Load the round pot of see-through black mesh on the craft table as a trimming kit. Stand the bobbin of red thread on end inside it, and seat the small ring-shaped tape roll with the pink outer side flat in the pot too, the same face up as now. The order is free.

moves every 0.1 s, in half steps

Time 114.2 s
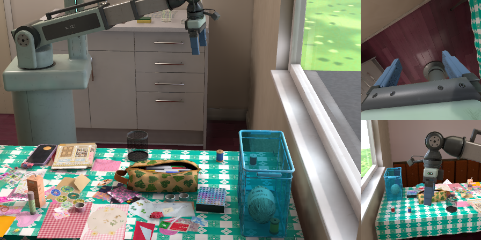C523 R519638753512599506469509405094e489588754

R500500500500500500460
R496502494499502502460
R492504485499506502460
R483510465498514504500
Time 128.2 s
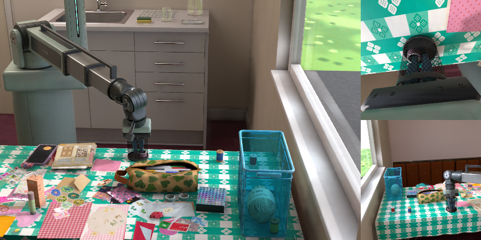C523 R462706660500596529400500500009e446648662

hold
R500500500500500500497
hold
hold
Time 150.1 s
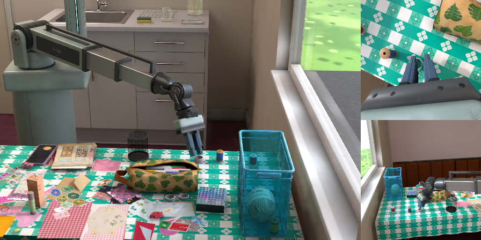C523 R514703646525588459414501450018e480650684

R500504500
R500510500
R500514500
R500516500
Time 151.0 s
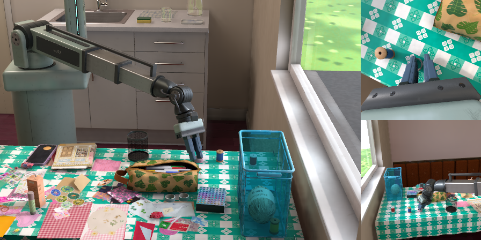C523 R514707646525588459414501450018e480653684

hold
hold
R500500500500500500497
hold
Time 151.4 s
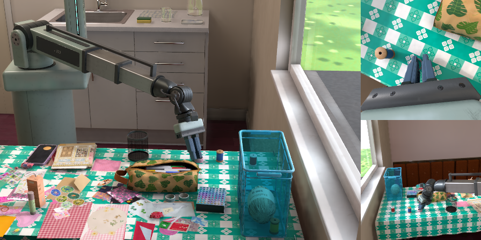C523 R514707646525588459414501450012e480653684

R500500500500500500497
hold
R500500500500500500497
hold
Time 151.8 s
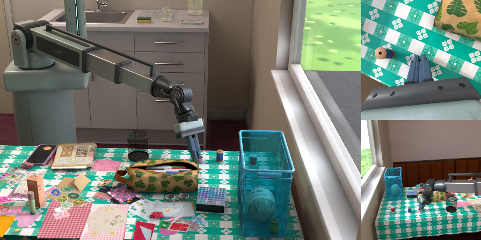C523 R514707646525588459414501450004e480653684

hold
hold
hold
hold
R499490502
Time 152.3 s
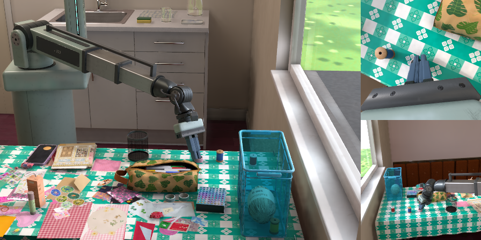C523 R514706646525588459414501450003e480653684

R497476501
R496456500
R493438501
R486424502
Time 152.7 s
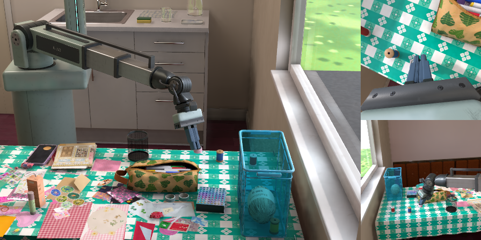C523 R513697646525588459414501450003e479645685

R474422503501500503500
R455424507505502503500
R438438510509504504500
R419454513513504506500
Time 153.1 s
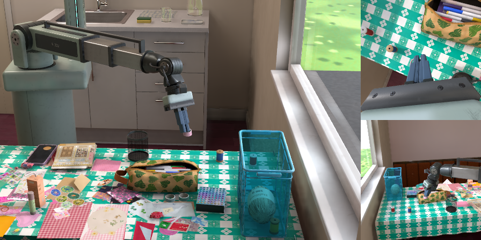C523 R502680648522590463413501451003e471630685

R406468516516504508500
R402480516515504509500
R402488516515504509500
R409496515514502509500
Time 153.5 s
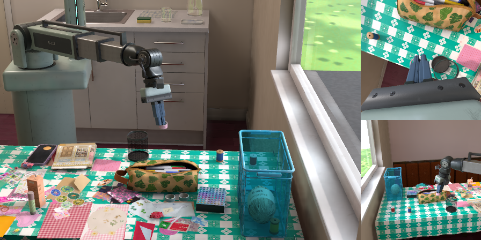C523 R481676652515595473411501454003e455623684

R416504514512502508500
R426514512512502508500
R438518510510502507500
R455516507
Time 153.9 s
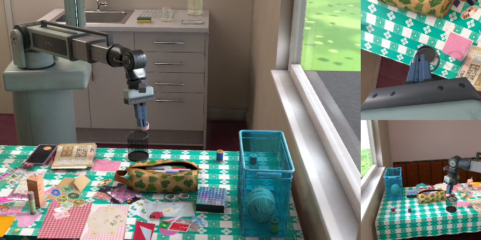C523 R467679654510597480411500455003e443624683

R471510504504500502500
R486506502
hold
hold
hold
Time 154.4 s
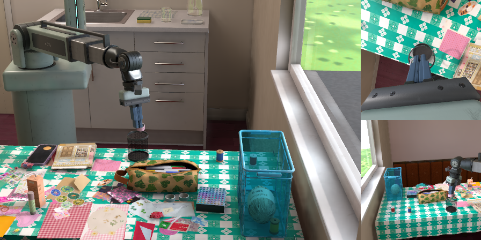C523 R463680655510598482411500455003e440625683

R500510500
R501522498
R503536499
R503546499
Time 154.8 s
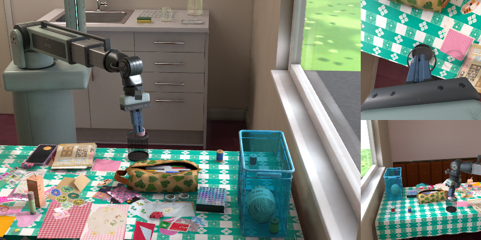C523 R463685654510598482411500455003e440629683

R502550501
R501552503
R502552501
R500550500
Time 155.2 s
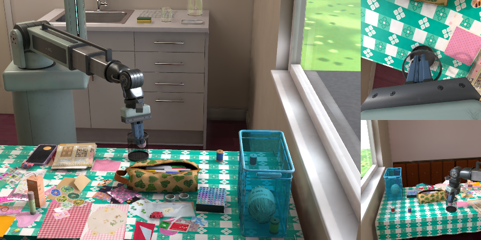C523 R464698655510598482411500455003e441639683

R500544500
R500534500
R502526501
R499518502500500500507
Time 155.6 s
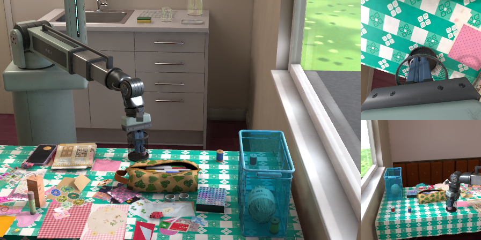C523 R464705655510598482411500455003e441646683

R500508500
R500502500
hold
hold
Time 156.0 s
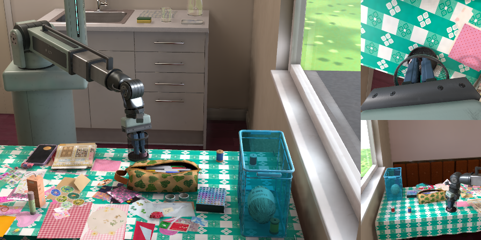C523 R464705655510598482411500455010e441646683

hold
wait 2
R500490500
R500476500
R500456500
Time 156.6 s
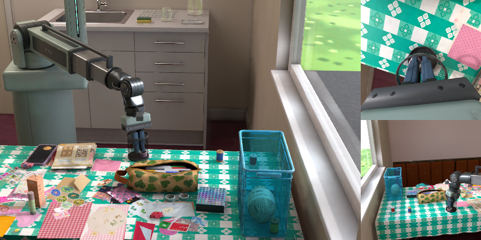C523 R464703655510598481411500455010e441644683

R500440500
R500426500
R502418501
R512416499500498500500
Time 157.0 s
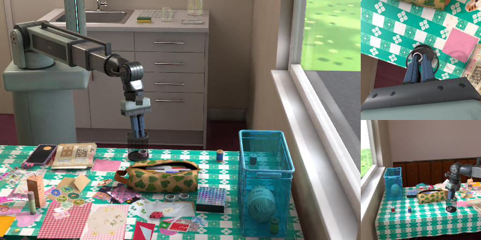C523 R464690655510598481411500455010e441631683

R529426496500498500533
R559456492501496498500
R587488490501492498500
R603506489501490498500
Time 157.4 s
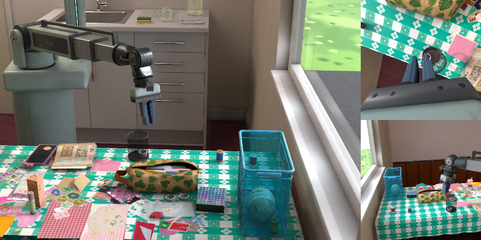C523 R476677653511598482413501451018e451622681

R603514489499490497500
R601518488500490496500
R604518490500490496500
R602516490500492496500
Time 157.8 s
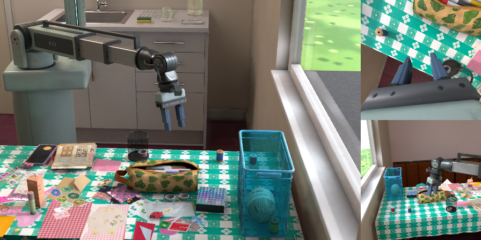C523 R498680651514598483416503445043e470625677

R603516489500492496500
R601516488501490498500
R604518490501490498500
R604518491500490496500
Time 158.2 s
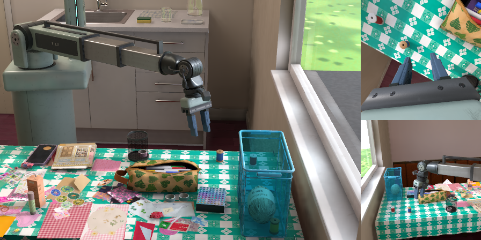C523 R520684649517597485421504439043e491629673

R598518489502492496500
R595522490504494502500
R590526492506494507500
R583530493508496511500
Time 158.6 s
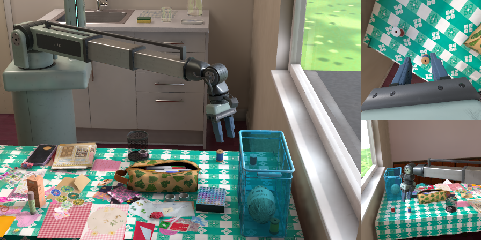C523 R541689646517598488424505435043e511633668

R573532495511496514500
R563534497514498518500
R555534497513500519500
R539526496510500516500
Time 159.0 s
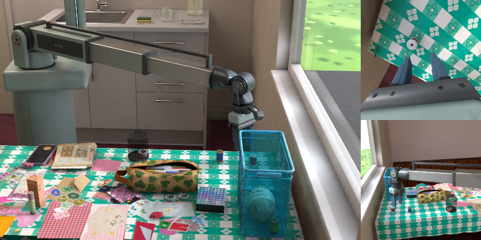C523 R556696645504600497424501435043e532638661

R525516499506500510500
R511508501
R504502502
hold
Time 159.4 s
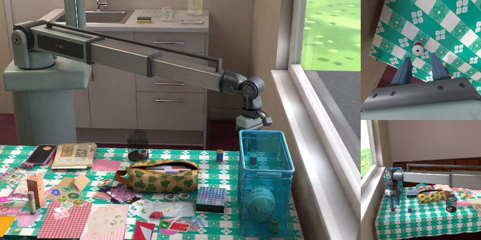C523 R559698645500600500424500435043e538640659

hold
R503510499
R505520498
R504524500
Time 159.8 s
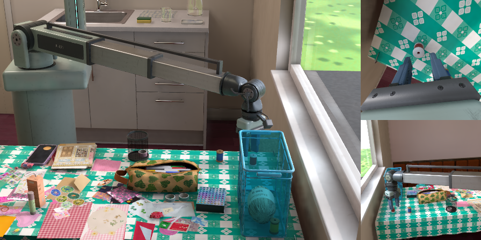C523 R560701645500600500424500435043e539642659

R504520502
R502512501
hold
R500500500500498500497
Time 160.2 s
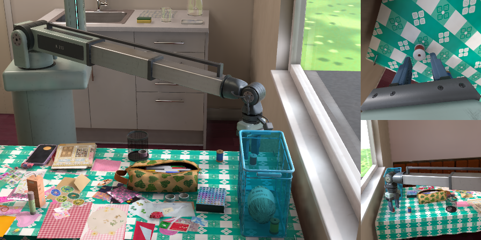C523 R560703645500600500424500435043e539644659

R500500500
hold
hold
hold
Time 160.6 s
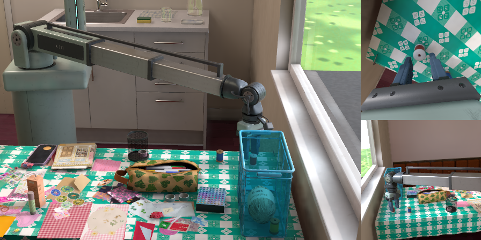C523 R560703645500600500425500434040e539644659

R500500500500502500497
hold
R500500500500500500497
hold
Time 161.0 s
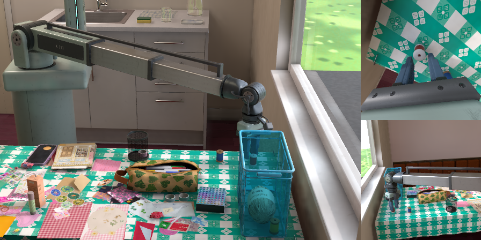C523 R560703645500600500424500435034e539644659

R500500500500500500497
hold
R500500500500500500497
hold
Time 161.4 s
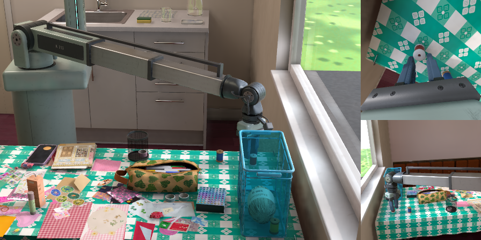C523 R560703645500600500424500435028e539644659

R500500500500500500497
hold
R500500500500500500497
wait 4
R498488499
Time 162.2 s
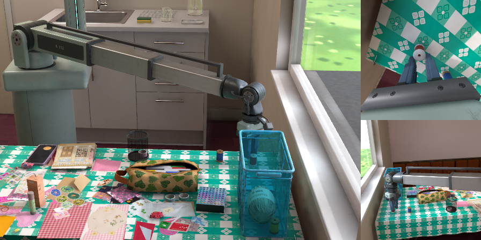C523 R560703645500600500424500435024e539644659

R498474499
R496452500
R490432502
R474420503500508500500
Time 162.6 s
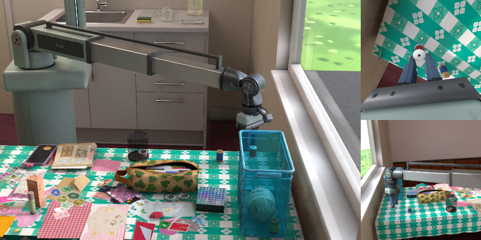C523 R559693645500600500424500435024e538636659

R455426506500516500500
R435448507500526500500
R422474510500534500500
R413484510500538500500
